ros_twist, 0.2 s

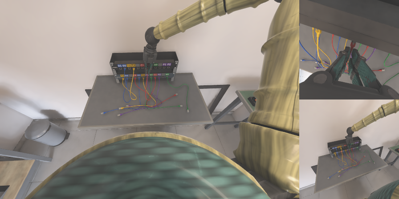R 741 -18 185, 1 14 -99, 1 -99 -14, 8. Base. Head -3 54. Camera 124 -4 675, 59 -3 -81, -5 -100 0

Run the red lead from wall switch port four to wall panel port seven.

twist: {linear: {x: 0.000, y: 0.000, z: 0.000}, angular: {x: 0.00, y: 0.00, z: 0.00}}
gripper: {position: 0.000}
cmd_vel: {linear: {x: 0.000, y: 0.000}, angular: {z: 0.00}}
head: {pan: 0.00, tilt: 0.00}
